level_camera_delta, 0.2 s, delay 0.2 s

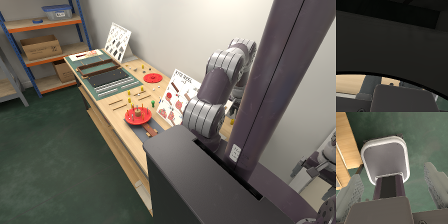R 500 601 334, 0 100 0, 59 0 -81, 94. L 389 683 805, 13 99 10, 59 0 -81, 29. Base. Camera 755, 0 64 77, 100 0 0

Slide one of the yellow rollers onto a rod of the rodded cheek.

R500500500 L499535500 B500500500
